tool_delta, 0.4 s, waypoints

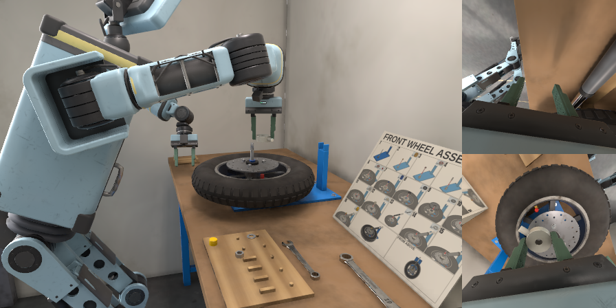R 99 206 1047, 0 100 1, -100 0 8, 46. L -200 379 1348, 2 91 -40, 100 1 7, 57. Base. Camera 449, 0 25 97, 100 2 0

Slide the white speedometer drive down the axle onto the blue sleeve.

R438535458500499547495 L500500500 B500500500
